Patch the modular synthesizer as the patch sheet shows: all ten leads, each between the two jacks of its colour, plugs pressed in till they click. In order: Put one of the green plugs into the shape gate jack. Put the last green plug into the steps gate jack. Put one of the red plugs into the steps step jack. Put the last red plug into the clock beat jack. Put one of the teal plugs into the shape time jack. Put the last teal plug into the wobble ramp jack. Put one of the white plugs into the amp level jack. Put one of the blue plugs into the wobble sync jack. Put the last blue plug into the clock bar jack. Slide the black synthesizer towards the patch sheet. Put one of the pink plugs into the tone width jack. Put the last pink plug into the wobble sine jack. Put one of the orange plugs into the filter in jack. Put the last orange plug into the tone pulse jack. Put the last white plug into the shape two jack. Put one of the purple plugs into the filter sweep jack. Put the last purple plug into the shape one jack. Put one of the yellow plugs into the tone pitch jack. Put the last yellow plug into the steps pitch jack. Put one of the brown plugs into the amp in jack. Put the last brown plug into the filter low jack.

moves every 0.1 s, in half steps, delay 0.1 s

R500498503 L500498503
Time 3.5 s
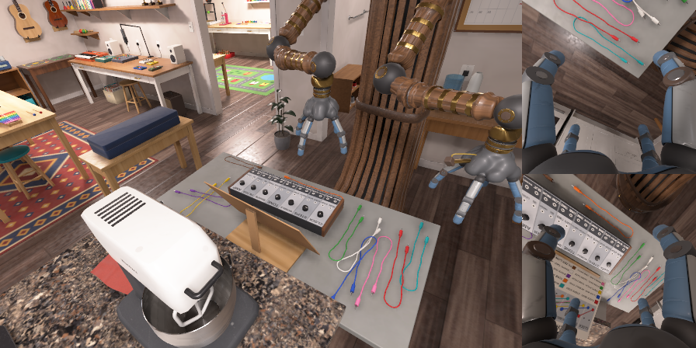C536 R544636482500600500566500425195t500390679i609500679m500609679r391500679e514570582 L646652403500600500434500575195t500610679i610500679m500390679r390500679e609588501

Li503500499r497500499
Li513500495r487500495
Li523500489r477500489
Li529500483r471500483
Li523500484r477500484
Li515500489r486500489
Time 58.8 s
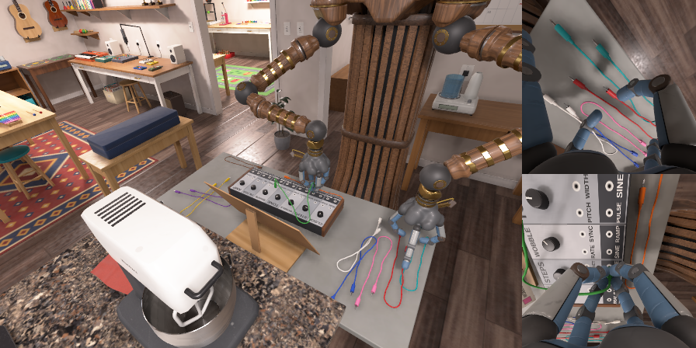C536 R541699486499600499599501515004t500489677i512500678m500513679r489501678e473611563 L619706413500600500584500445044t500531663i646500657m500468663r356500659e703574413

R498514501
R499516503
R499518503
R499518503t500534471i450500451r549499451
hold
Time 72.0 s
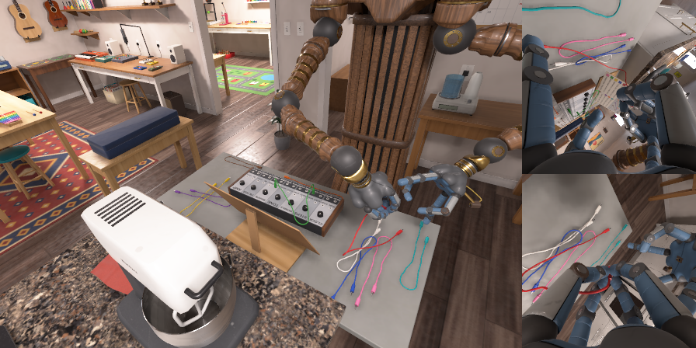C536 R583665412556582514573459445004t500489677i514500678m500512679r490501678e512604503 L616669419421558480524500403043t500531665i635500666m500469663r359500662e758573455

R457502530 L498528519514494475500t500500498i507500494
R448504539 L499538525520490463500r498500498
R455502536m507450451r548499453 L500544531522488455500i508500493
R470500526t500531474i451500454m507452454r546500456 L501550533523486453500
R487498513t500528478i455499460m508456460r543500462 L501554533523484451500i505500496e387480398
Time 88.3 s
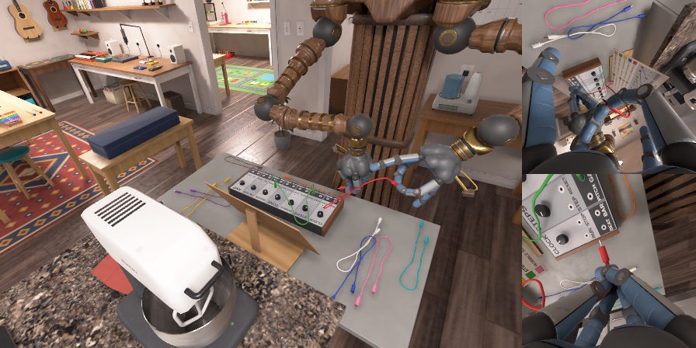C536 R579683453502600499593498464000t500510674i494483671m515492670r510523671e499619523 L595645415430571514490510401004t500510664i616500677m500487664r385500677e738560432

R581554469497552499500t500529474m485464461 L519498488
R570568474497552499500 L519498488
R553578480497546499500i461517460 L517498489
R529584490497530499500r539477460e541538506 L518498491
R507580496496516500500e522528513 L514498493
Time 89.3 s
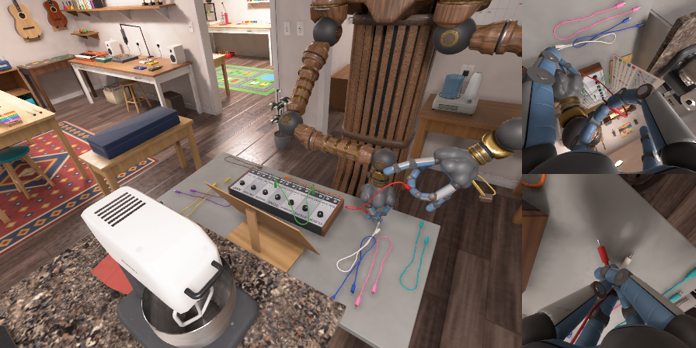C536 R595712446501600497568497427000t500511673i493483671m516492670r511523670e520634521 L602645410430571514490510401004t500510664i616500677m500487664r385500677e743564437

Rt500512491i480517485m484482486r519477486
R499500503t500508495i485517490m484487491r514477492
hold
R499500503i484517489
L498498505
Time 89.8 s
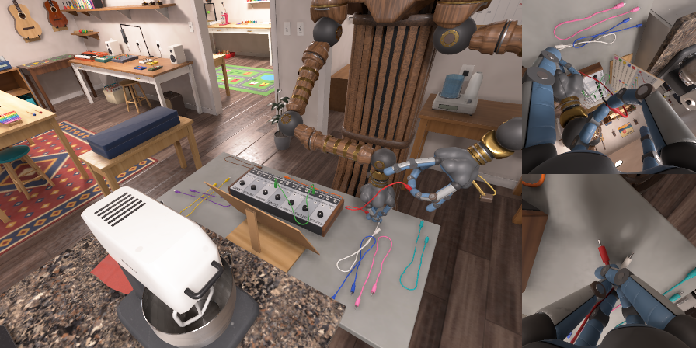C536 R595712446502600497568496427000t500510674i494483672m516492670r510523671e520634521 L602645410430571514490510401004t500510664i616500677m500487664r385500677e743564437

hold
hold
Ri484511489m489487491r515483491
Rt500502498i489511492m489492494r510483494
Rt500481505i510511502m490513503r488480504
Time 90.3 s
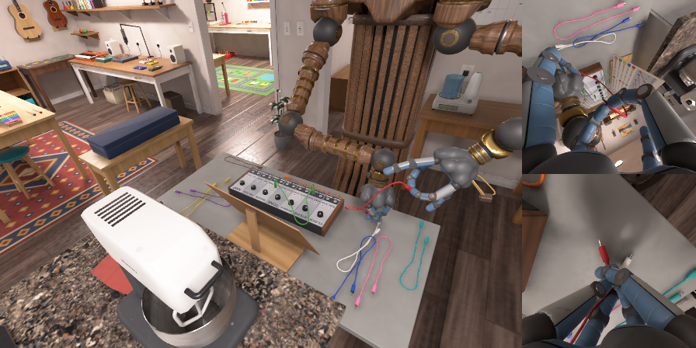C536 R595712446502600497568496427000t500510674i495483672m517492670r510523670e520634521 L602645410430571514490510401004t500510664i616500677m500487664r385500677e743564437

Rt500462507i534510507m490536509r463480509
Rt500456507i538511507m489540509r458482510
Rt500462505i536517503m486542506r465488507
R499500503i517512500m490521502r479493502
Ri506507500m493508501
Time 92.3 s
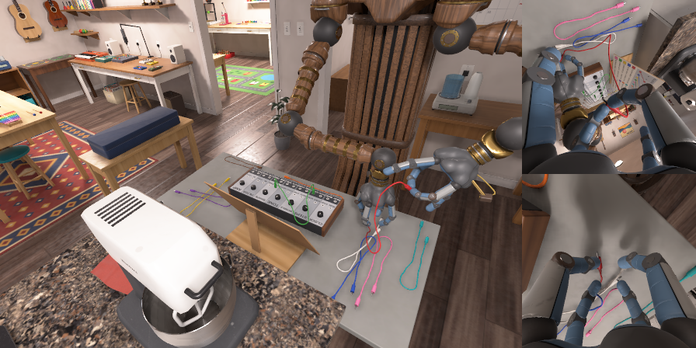C536 R595711446502600497568497427052t500465679i536500679m500536679r464500679e519634521 L602645410430571514491510401004t500510664i616500677m500487664r385500677e743564437

hold
hold
hold
hold
R499484503 L496510502499502503500e496516497
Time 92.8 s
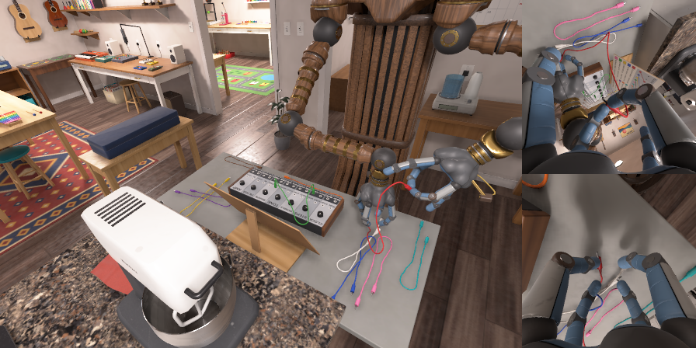C536 R595711446502600497568497427052t500465679i536500679m500536679r464500679e519634521 L602645410430571514491510401004t500510664i616500677m500487664r385500677e743564437

R499466503499500498500 L491526500498504505500
R500438504500500496500 L485552496496506511500
R504414509499502494500 L478576495493508517500e490614512
R513402522499504489500e478484500 L474586493492508520500e485624519
R520398537499504485500e476490510 L477584494493506517500
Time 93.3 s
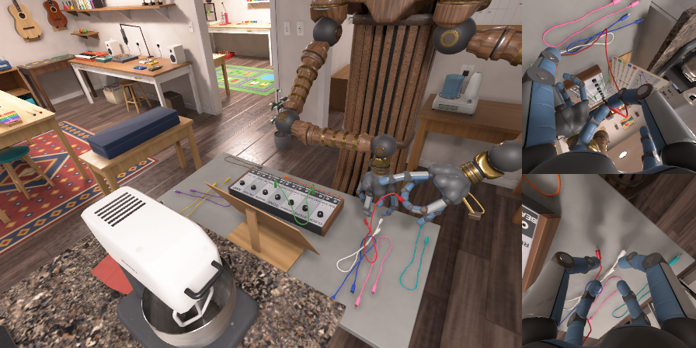C536 R597693448507600495566492426052t500465679i536500679m500536679r464500679e515631521 L597661408423562516483504402004t500510664i616500677m500487664r385500677e741587439

R522398545499504480500e478498518 L483562497495504512500
R519400542499504480500e481500516 L489536501496502506500
R498398514499504480500e480490505 L495514503497500504500
R475396481499504480500e476476496 L497502504498500501500
R459402458501504479500e475468490 L500498500
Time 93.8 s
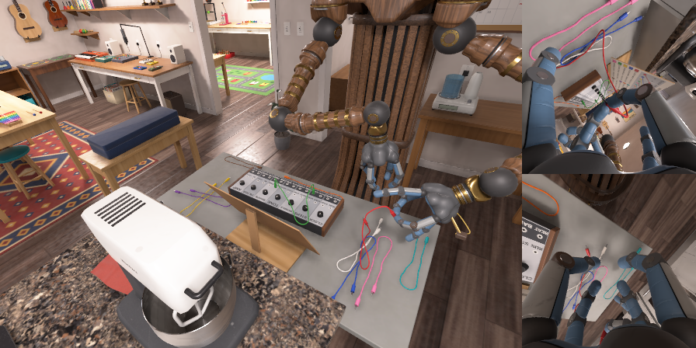C536 R599665453524597493561479424052t500465679i536500679m500536679r464500679e508629525 L594671407419557516480500402004t500510664i616500677m500487664r385500677e739600443

R451410446501504479500e477468489
R445418438499506480500e479468488
R442426433499506480500e480466487
R439436427499504480500e484466486 L500498504
R436446425497504481500e489468483
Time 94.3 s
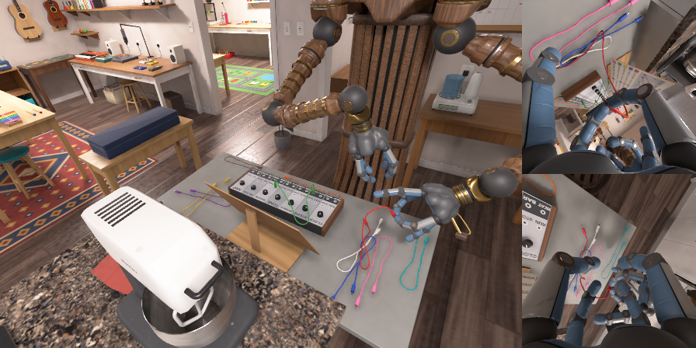C536 R584643435541591492553469421052t500465679i536500679m500536679r464500679e502619521 L594671407420557516480500402004t500510664i616500677m500487664r385500677e739600443

R433454419497504481500e492468479
R437462418499504480500e498468474
R454482425498506483500e509476473
R475504436497506486500e517488476
R497518463
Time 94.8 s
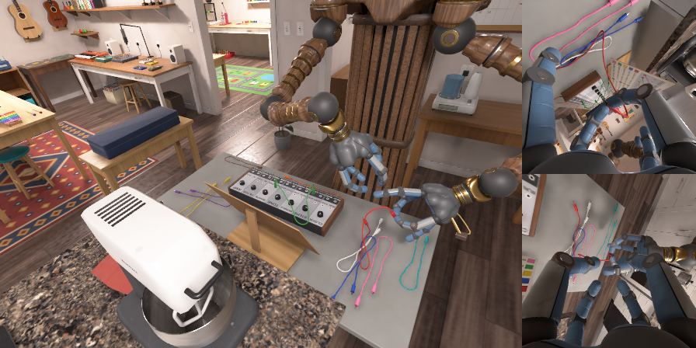C536 R571636413556582490544460419052t500465679i536500679m500536679r464500679e503612515 L594671407420557516480500402004t500510664i616500677m500487664r385500677e739600443

R514526488
R529540499
R538552501
R548566498
R551574495
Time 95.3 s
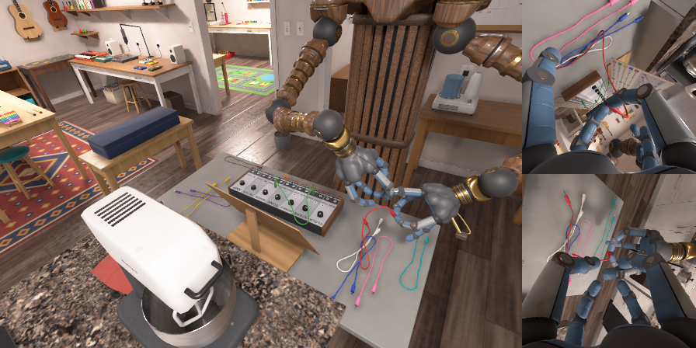C536 R579649410556582489543460419052t500465679i536500679m500536679r464500679e509618514 L594671407420557516480500402004t500510664i616500677m500487664r385500677e739600443

R550572493e532522493
R545562496
R532544497
R521530501
R510514502
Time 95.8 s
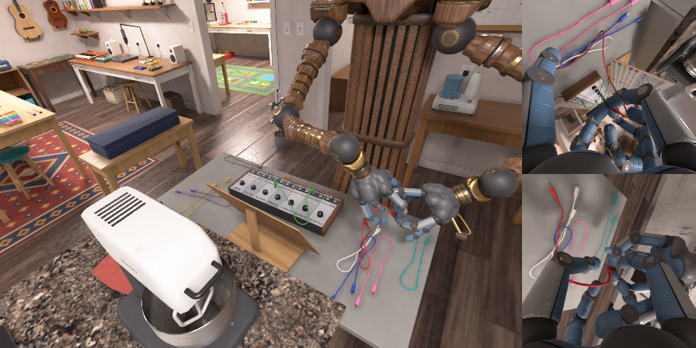C536 R590665408556582489543460419052t500465679i536500679m500536679r464500679e516623513 L594671407420557516480500402004t500510664i616500677m500487664r385500677e739600443

R502502504
hold
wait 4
R500496504
hold
hold
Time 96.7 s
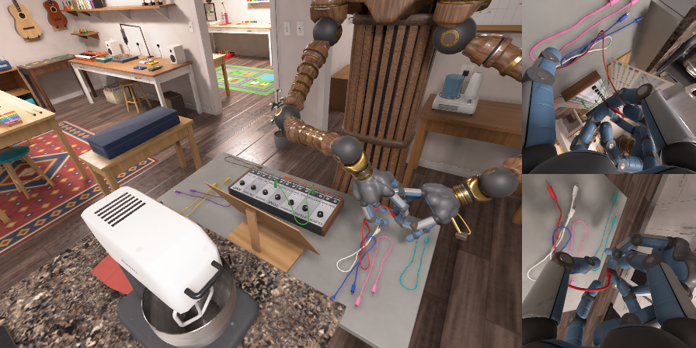C536 R590665408556582489543460419052t500465679i536500679m500536679r464500679e516624514 L594671407420557516480500402004t500510664i616500677m500487664r385500677e739600443

hold
Rt500505500i495500500m500495500r505500500
hold
Rt500505500i495500500m500495500
Rt500505500i495500500m500495500r505500500
Rt500505500i495500500m500495500r505500500
Rt500505500i495500500m500495500r505500500
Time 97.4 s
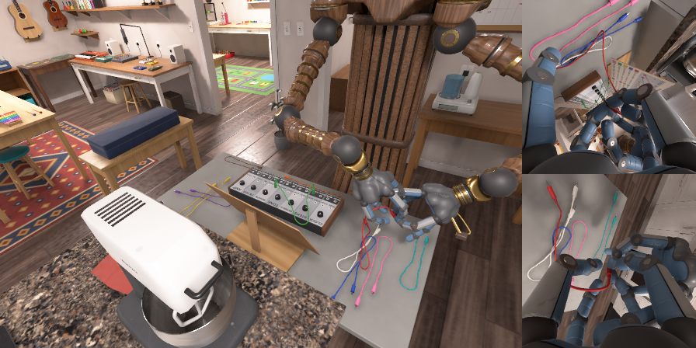C536 R590665408556582489543460419039t500471679i530500679m500530679r470500679e516624514 L594671407420557516480500402004t500510664i616500677m500487664r385500677e739600443

Rt500505500i494500500m500494500r505500500
Rt500505500i494500500m500494500r505500500
Rt500505500i494500500m500494500r505500500
Rt500505500i494500500m500494500r505500500
Rt500505500i494500500m500494500r505500500
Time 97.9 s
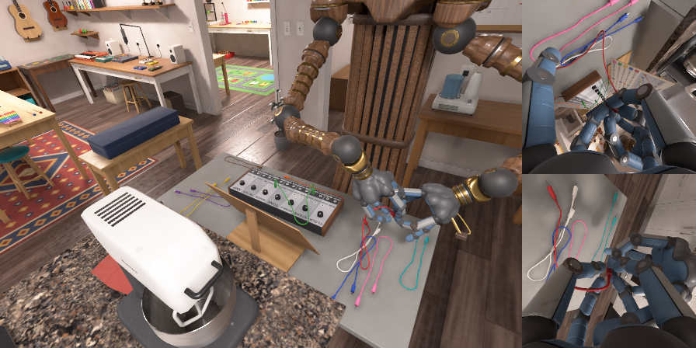C536 R590665408556582489543460419024t500479679i522500679m500523680r477500679e516624514 L594671407420557516480500402004t500510664i616500677m500487664r385500677e739600443

Rt500505500i494500499m500493499r506500500
Rt500505500i493500499m500493499r506500500
Rt500505499i494500499m500493499r506500499
Rt500505500i495500500m500494500r506500500
Rt500500499i500500499m500499500r506500500
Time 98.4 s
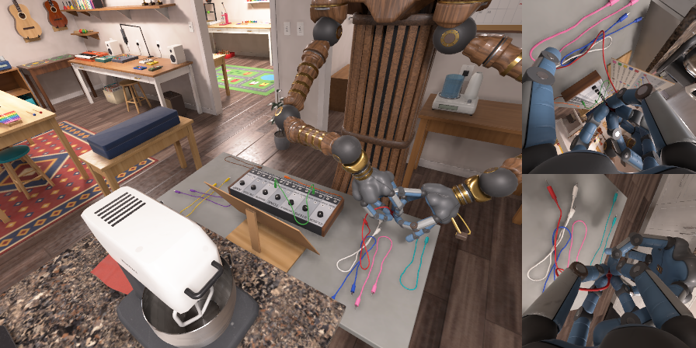C536 R590665408556582489543460419009t500486679i515500679m500515680r485500679e516624514 L594671407420557516480500402004t500510664i616500677m500487664r385500677e739600443

Rt500507496i489500494m500489493r510500494
Rt500522485i468500477m500467476r531500477
Rt500529479i459500467m500459466r539500466
Rt500528480i460500468m500461468r538500469
Rt500527481r537500470
Ri461499469m501461469
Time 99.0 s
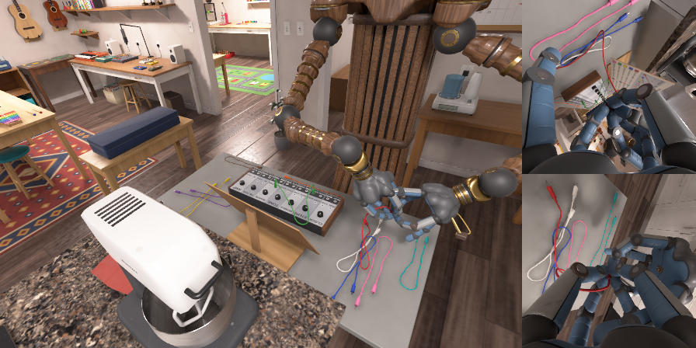C536 R590665408556582489543460419005t500488678i513500678m500512678r488500678e516624514 L594671407420557516480500402004t500510664i616500677m500487664r385500677e739600443

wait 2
Lt500508502i494500502m500502495r505500502
Lt500517506m500483508
Lt500520506m500480511
Lt500514505i498500500m500480511
Lt500498501m500493506
Lt500491500m500503503
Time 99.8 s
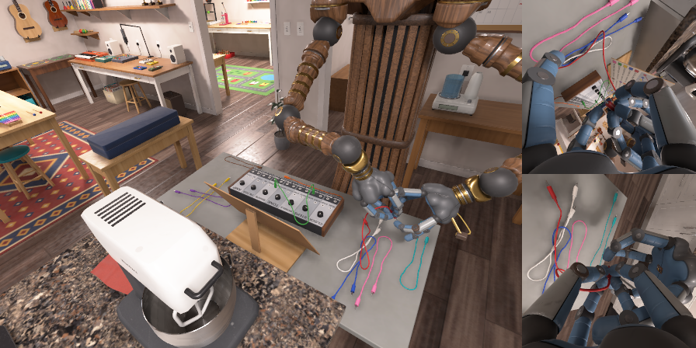C536 R590665408556582489543460419005t500488678i513500678m500512678r488500678e516624514 L594671407420557516480500402040t500528670i610500679m500468674r390500679e739600443

Lt500491500m500507502
Lt500496501m500505502
Lt500501505m500501503
Lt500505507
Lt500507507
hold
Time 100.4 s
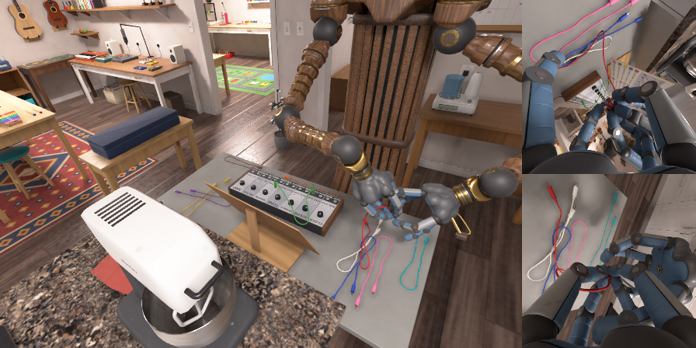C536 R590665408556582489543460419005t500488678i513500678m500512678r488500678e516624514 L594671407420557516480500402034t500525677i610500679m500472679r390500679e739600443

R497498504 L504496503t500502499i529500485m500501490r471500485
R479498506 L526494498t500504488i535500480m500493488r465500479
R459498511 L552492492t500505486i530500481m500494487r471500481
R441496516 L574490488m500495492r488500490e537504542
R436498519 L579488488i505500495r491500492e536500540
R449500519 L548494498504496496500t500501498e521486516
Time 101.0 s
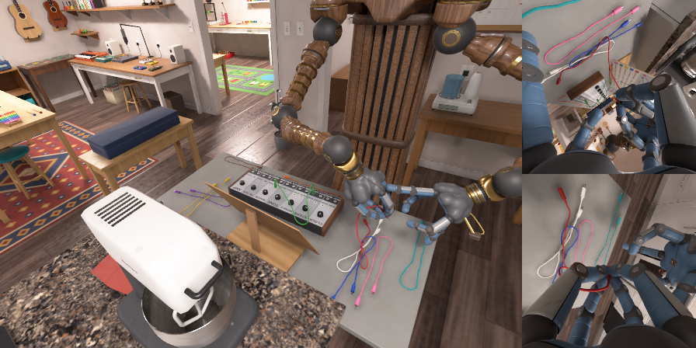C536 R580665410556582488543459419005t500488678i513500678m500512678r488500678e511625518 L607669405420557516481500402043t500531664i644500659m500468664r360500663e747600452

R464502522 L511504513511492490500t500500498r495500496
R457502530 L487512529517484480500t500501499r498500498
R448502539e474508533 L478516542524478472500
R457500535e477502525 L478516546524474472500
R473500522t501526481m502462469r537500469 L478518545522472473500
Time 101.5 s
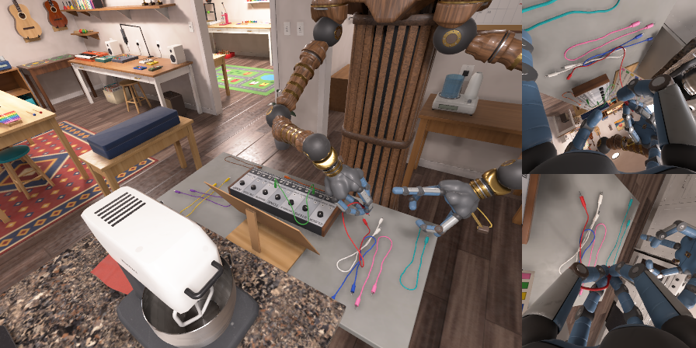C536 R567666418556582488543459419005t500488678i513500678m500512678r488500678e505628527 L608672410428567514496517402044t500532663i646500657m500469663r354500658e745582441

R487500513t501528479i459499466m502459466r539500466 L482518540521474474500e432390418
Rt501526481i461499469m502462469r537500469 L485514537517476476500e425400426
R499498503 L486512534516476479500e421416436
Rr536500470e502498495 L486512534515476481500e434450452
L486512534514478479500e463498474
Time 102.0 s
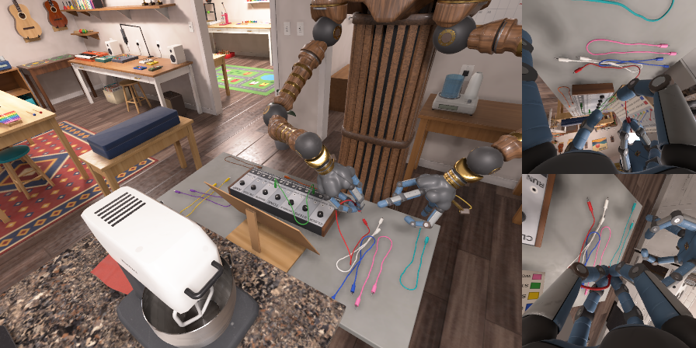C536 R565666420556582489543460419005t500488678i513500678m500512678r488500678e504628528 L604678420441580511526532409044t500532663i646500657m500469663r354500657e726557424

L485512537514476479500e488546493
L485512537513474480500e499574503
L483516538512470479500e494592505
L477520545514462473500e473590495
L476524550514456469500
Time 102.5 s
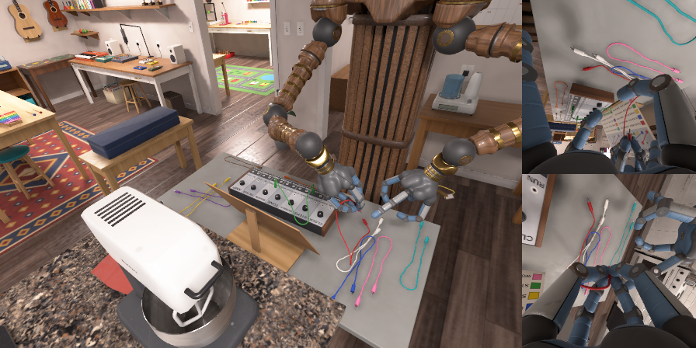C536 R565666420556582489543460419005t500488678i513500678m500512678r488500678e504628528 L600682430455589509555535424044t500532663i646500657m500469663r354500657e724576424

L473528554511454468500
R497498504 L471528554509452469500
L474530555509452469500
L476534554507452470500
L477536552503450470500
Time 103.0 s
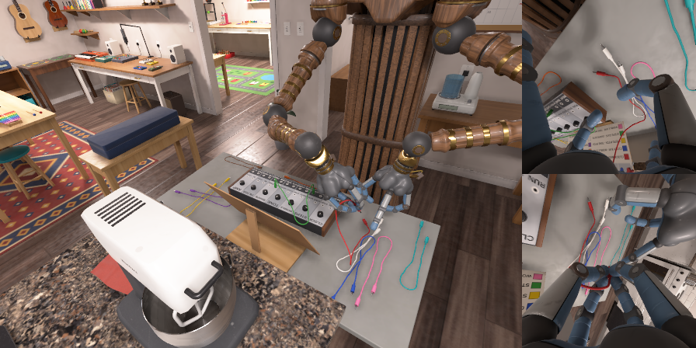C536 R564666420556582489543460419005t500488678i513500678m500512678r488500678e504628528 L594691443480598504590520461044t500532663i646500657m500469663r354500657e703594418

L479540544499452471500
L485550532497460477500
Rt501526482m502462470 L492552520496472484500e443542506
Rt501526482 L498542510
Rt501526482 L500526504499498498500
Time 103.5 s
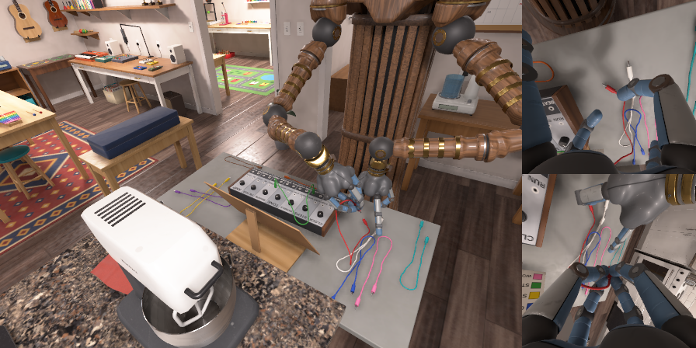C536 R564666420556582489543460419005t500488678i513500678m500512678r488500678e504628528 L590704451500600500600500496044t500532663i646500657m500469663r354500657e685608419

Rt501526482 L499510503
Rt501526482
Rt501526482
Rt501526482
Rt501526481i461498468 L499506503500496500500t500497500m500505500
Rt501526481 L497522504500490500500
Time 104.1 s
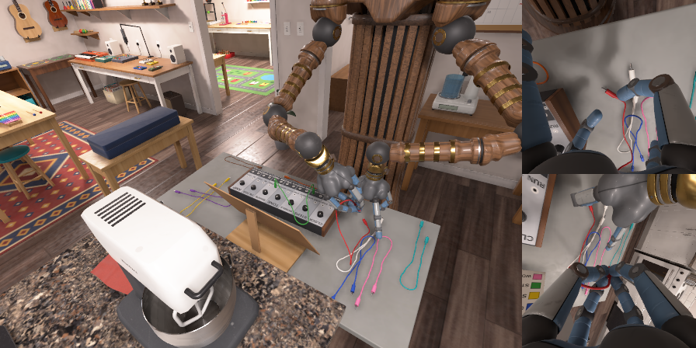C536 R565666420556582489543460419005t500488678i513500678m500512678r488500678e504628528 L590707451500600500600500497044t500532663i646500657m500469663r354500657e685609419

Rt502526481 L493534504500486500500t500496500m500505500
Rt502526481 L493542504498484501500t500495500m500505500
Rt502526481 L496544504498488501500t500495500m500505500
Rt502526481i460499468 L499538503t500495500m500505500
Rt502526481 L499526503t500495500m500505500
